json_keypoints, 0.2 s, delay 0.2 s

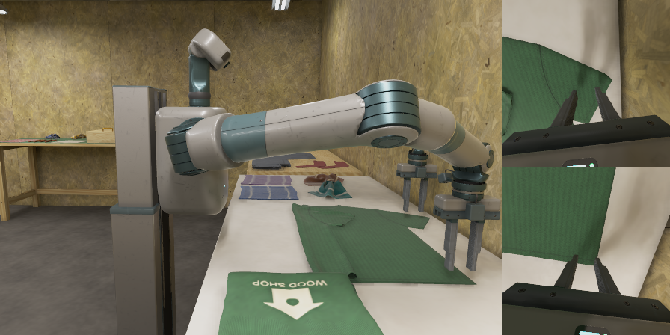R 713 -247 841, 0 0 -100, 100 0 0, 41. L 808 243 844, -1 -1 -100, 100 -1 -1, 44. Base. Camera 226 -1074 1206, -2 99 -16, 100 2 0
{"right": {"points": [712.8, -247.1, 961.4, 682.2, -247.0, 841.5, 742.8, -247.0, 841.4]}, "left": {"points": [809.0, 244.6, 963.9, 839.7, 243.2, 843.6, 775.4, 243.6, 844.3]}, "base": [0.0, 0.0, 0.000]}

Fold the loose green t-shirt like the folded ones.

{"right": {"points": [712.7, -246.9, 961.7, 682.1, -247.0, 841.8, 742.6, -247.0, 841.6]}, "left": {"points": [810.6, 245.2, 963.2, 842.3, 244.2, 843.1, 778.0, 244.6, 843.4]}}
